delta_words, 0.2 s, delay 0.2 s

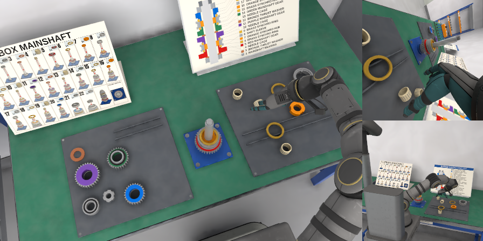R 230 900 464, -12 91 39, -95 1 -31, 61, tips 12 -11 103, 13 89 104, 5 36 62. Base. Camera 983, -5 91 42, 100 5 0

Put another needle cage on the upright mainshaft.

R left 2 down 20 away 10 ccw 1 tipleft 1 close 21t500513501i500483502m500500500
